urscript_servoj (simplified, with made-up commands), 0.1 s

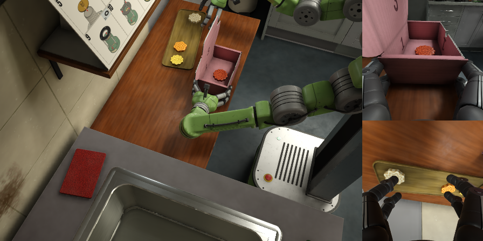R joints 4 9 40 64 48 -112 -79, 648 -183 904, 38 18 -91, -41 91 1, 88, tips 19 -52 147, 18 52 147, -18 51 147, -18 -52 147. L joints 21 6 45 22 113 -130 24, 508 121 848, 1 -95 -31, -100 -1 0, 114, tips 18 65 147, 18 -64 147, -18 -65 148, -18 65 148. Torso joints 708. Base. Camera 342 874 1831, 19 -49 -85, -93 -37 0
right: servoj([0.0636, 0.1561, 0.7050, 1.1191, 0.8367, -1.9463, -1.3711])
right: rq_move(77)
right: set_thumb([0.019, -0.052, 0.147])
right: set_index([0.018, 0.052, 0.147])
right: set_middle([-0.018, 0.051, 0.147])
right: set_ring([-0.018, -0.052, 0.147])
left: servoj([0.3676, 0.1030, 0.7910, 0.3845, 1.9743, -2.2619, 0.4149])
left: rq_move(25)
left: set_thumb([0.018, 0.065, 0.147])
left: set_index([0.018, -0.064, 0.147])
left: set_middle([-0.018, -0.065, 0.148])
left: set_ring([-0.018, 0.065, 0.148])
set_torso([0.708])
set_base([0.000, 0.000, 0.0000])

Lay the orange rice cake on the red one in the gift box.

right: servoj([0.0230, 0.3249, 0.5706, 0.9977, 0.8369, -1.7825, -1.5982])
right: set_index([0.018, 0.053, 0.147])
right: set_ring([-0.018, -0.051, 0.147])
left: servoj([0.3686, 0.0983, 0.7956, 0.3852, 1.9769, -2.2657, 0.4179])
left: rq_move(54)
left: set_thumb([0.018, 0.041, 0.151])
left: set_index([0.018, -0.023, 0.148])
left: set_middle([-0.018, -0.025, 0.149])
left: set_ring([-0.018, 0.023, 0.149])
